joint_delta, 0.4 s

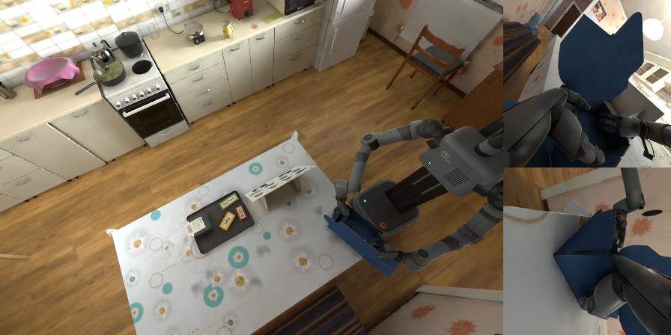R joints 37 36 -41 86 77 -45 -91, 665 -64 27, 66 17 -74, -26 96 -1, 5, tips 14 35 122, 24 56 123, 6 57 123, -14 58 121. L joints 1 21 -3 101 89 -48 24, 565 127 81, 2 -99 -11, -99 -4 11, 52, tips 16 0 124, 28 -92 125, 6 -44 75, -13 -40 67. Torso joints 595. Base. Camera 1182 35 1403, -13 -43 -89, -90 42 -7

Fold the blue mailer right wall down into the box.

R493488501474523511452495t505517494i500494497m500498499r500498499 L506500499493499500501499t501500500i500499500m500500500r500501500 T499 B500500500
